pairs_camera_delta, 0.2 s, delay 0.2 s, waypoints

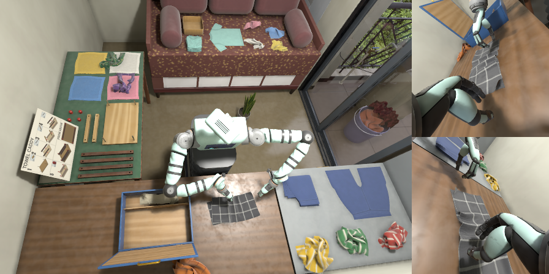R 139 401 1528, -8 46 88, 77 59 -24, 27, tips 13 20 105, 18 59 105, 3 60 105. L 381 379 1565, -11 46 88, 69 -60 40, 27, tips 13 -19 105, 18 -59 105, 3 -59 105. Base. Camera 1580, 9 -45 -89

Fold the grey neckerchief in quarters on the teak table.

R: position x=-3 y=+1 z=+0 rotation rx=-0.2 ry=+0.0 rz=-0.5 grip=+1 thumb thumb_x=+0 thumb_y=+0 thumb_z=+0 middle middle_x=+0 middle_y=+0 middle_z=+0 | L: position x=-2 y=+1 z=-1 rotation rx=+0.1 ry=+0.1 rz=+0.0 grip=+1 thumb thumb_x=+0 thumb_y=+0 thumb_z=+0 index index_x=+0 index_y=+1 index_z=+0 middle middle_x=+0 middle_y=+1 middle_z=+0 | base forward=-5 left=+30 turn_left=+0.0
